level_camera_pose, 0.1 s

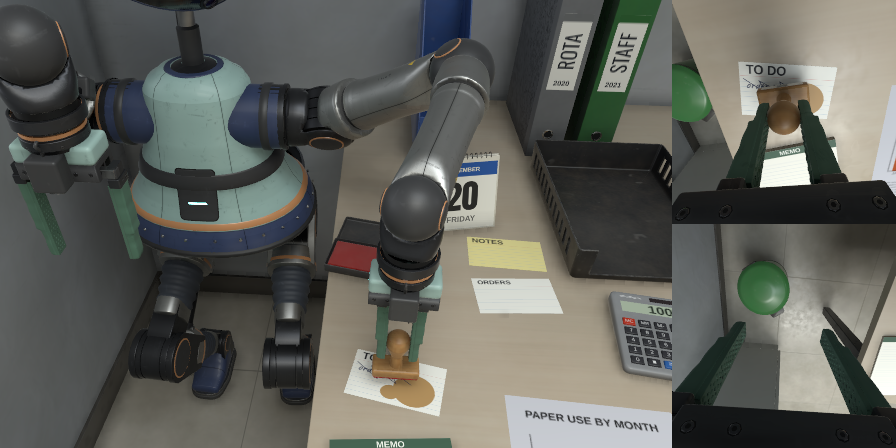R -272 408 476, 0 100 0, 100 0 -8, 80. L 79 571 459, 0 100 1, 99 0 -13, 29. Camera 636, 0 62 78, 100 0 0
R432602369500600500600500492080 L520643365500600501599500487029

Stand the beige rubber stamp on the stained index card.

L521645364500600501599500487000
